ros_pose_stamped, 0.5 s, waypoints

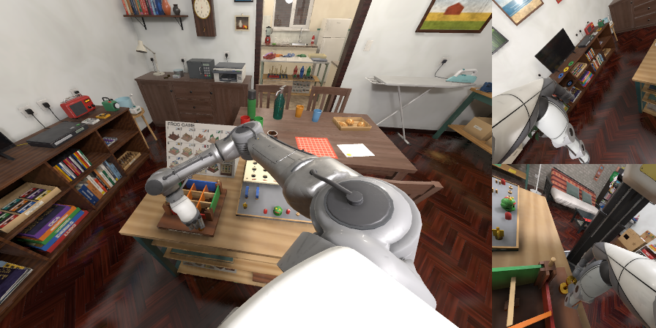R 503 -137 76, -1 -9 -100, -100 2 1, 6, tips 17 35 122, 18 68 124, 7 47 73, -11 41 66. L 353 420 492, -1 0 -100, -97 -26 1, 104, tips 9 10 133, 25 -112 135, 6 -113 135, -11 -113 131. Base. Head -42 42. Camera 117 -54 718, 55 -50 -67, -67 -74 0
right_pose: {position: {x: 0.5033, y: -0.1374, z: 0.0760}, orientation: {x: 0.701, y: -0.712, z: 0.029, w: 0.038}}
right_gripper: {position: 0.0064}
right_thumb: {thumb_x: 0.0171, thumb_y: 0.0348, thumb_z: 0.1218}
right_index: {index_x: 0.0185, index_y: 0.0679, index_z: 0.1237}
right_middle: {middle_x: 0.0072, middle_y: 0.0470, middle_z: 0.0726}
right_ring: {ring_x: -0.0114, ring_y: 0.0411, ring_z: 0.0664}
left_pose: {position: {x: 0.3529, y: 0.4201, z: 0.4918}, orientation: {x: 0.793, y: -0.610, z: -0.002, w: 0.002}}
left_gripper: {position: 0.1037}
left_thumb: {thumb_x: 0.0088, thumb_y: 0.0099, thumb_z: 0.1331}
left_index: {index_x: 0.0249, index_y: -0.1125, index_z: 0.1348}
left_middle: {middle_x: 0.0065, middle_y: -0.1126, middle_z: 0.1353}
left_ring: {ring_x: -0.0114, ring_y: -0.1132, ring_z: 0.1313}
base: {forward: 0.0000, left: 0.0000, turn_left: 0.000}
head: {pan: -0.733, tilt: 0.734}

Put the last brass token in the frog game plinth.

right_pose: {position: {x: 0.5030, y: -0.1380, z: 0.0643}, orientation: {x: 0.702, y: -0.711, z: 0.028, w: 0.036}}
right_gripper: {position: 0.0000}
right_thumb: {thumb_x: 0.0178, thumb_y: 0.0389, thumb_z: 0.1209}
right_index: {index_x: 0.0191, index_y: 0.0639, index_z: 0.1223}
right_middle: {middle_x: 0.0071, middle_y: 0.0470, middle_z: 0.0731}
right_ring: {ring_x: -0.0114, ring_y: 0.0410, ring_z: 0.0665}
left_pose: {position: {x: 0.3529, y: 0.4200, z: 0.4918}, orientation: {x: 0.793, y: -0.610, z: -0.002, w: 0.002}}
